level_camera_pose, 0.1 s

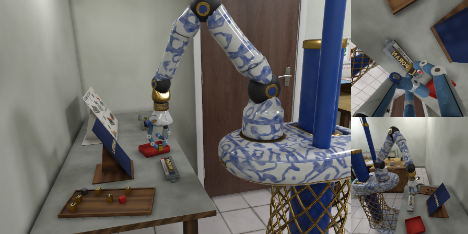R -80 400 1014, -7 100 -2, -53 -2 85, 27, tips 0 28 103, 16 8 147, -16 9 147. Base. Camera 523, -1 27 96, 100 5 0
R480600504493600498447498585027t500500500i500500500m500500500 B500500500

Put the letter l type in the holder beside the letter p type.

R484607516484599498469497595012t500500499i489499496m513498495
